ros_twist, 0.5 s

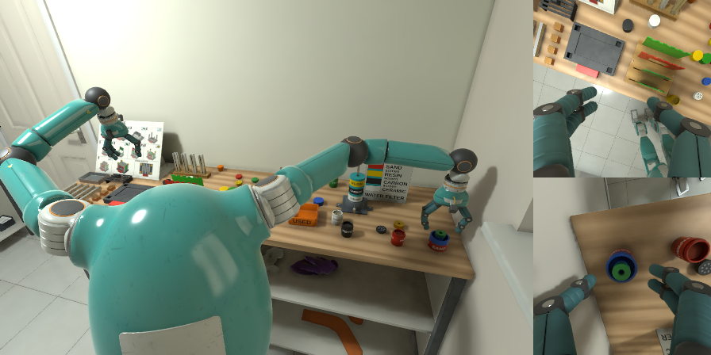R 105 -788 86, 0 -1 -100, 52 85 -1, 73, tips 0 -46 146, 12 45 146, -12 45 147. L 546 245 284, 25 -5 -97, -16 -99 1, 70, tips 0 44 145, 12 -43 146, -12 -43 146. Base. Camera -528 -148 708, 87 -11 -49, -16 -99 -6

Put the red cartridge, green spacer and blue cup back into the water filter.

right_twist: {linear: {x: 0.000, y: -0.004, z: -0.094}, angular: {x: 0.00, y: 0.00, z: 0.00}}
right_gripper: {position: 0.074}
right_thumb: {thumb_x: 0.000, thumb_y: 0.000, thumb_z: 0.000}
right_index: {index_x: 0.000, index_y: 0.000, index_z: 0.000}
right_middle: {middle_x: 0.000, middle_y: 0.000, middle_z: 0.000}
left_twist: {linear: {x: 0.000, y: 0.000, z: 0.000}, angular: {x: 0.00, y: 0.00, z: 0.00}}
left_gripper: {position: 0.070}
left_thumb: {thumb_x: 0.000, thumb_y: 0.000, thumb_z: 0.000}
left_index: {index_x: 0.000, index_y: 0.000, index_z: 0.000}
left_middle: {middle_x: 0.000, middle_y: 0.000, middle_z: 0.000}
cmd_vel: {linear: {x: 0.000, y: 0.000}, angular: {z: 0.000}}
